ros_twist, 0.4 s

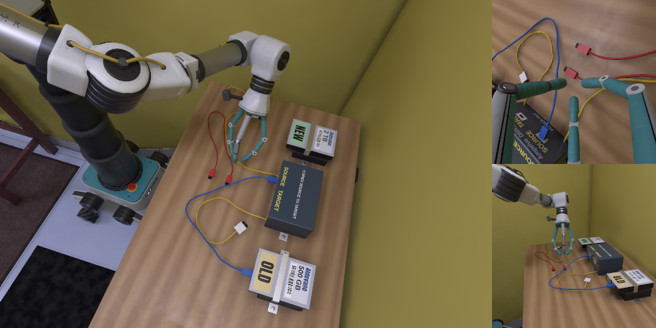R 546 9 66, -4 -56 -82, 6 82 -57, 25, tips 0 -19 199, 16 10 199, -16 9 200. Camera 661 -392 781, -10 47 -87, 93 35 8

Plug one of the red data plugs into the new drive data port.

twist: {linear: {x: -0.011, y: -0.083, z: -0.088}, angular: {x: -0.02, y: 0.01, z: 0.14}}
gripper: {position: 0.025}
thumb: {thumb_x: 0.000, thumb_y: 0.000, thumb_z: 0.000}
index: {index_x: 0.000, index_y: 0.000, index_z: 0.000}
middle: {middle_x: 0.000, middle_y: 0.000, middle_z: 0.000}
